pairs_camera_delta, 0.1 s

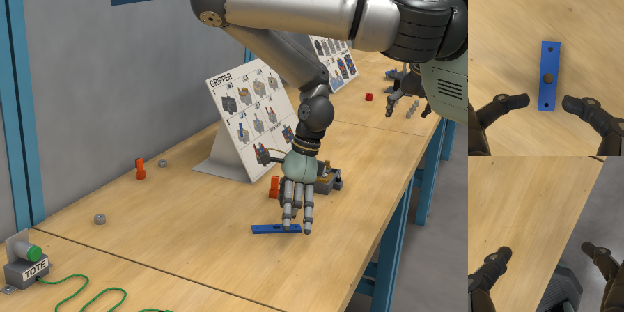R 518 -130 1644, -4 71 70, 100 2 4, 89, tips 0 -54 146, 23 103 129, 0 53 147, -23 102 129. L 115 124 1231, -25 92 30, -12 -34 93, 36, tips 0 28 129, 23 -101 130, 0 -26 131, -23 -103 129. Base. Camera 619, 4 -93 -37

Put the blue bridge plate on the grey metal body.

R: position x=+0 y=+0 z=+0 grip=+1 thumb thumb_x=+0 thumb_y=+0 thumb_z=+0 index index_x=+0 index_y=-1 index_z=+0 middle middle_x=+0 middle_y=+0 middle_z=+0 ring ring_x=+0 ring_y=+0 ring_z=+0 | L: position x=+0 y=+0 z=+0 grip=+4 thumb thumb_x=+0 thumb_y=+2 thumb_z=-1 index index_x=+0 index_y=-1 index_z=-1 middle middle_x=+0 middle_y=-2 middle_z=+0 ring ring_x=+0 ring_y=+0 ring_z=+0 | base forward=+0 left=+0 turn_left=+0.0
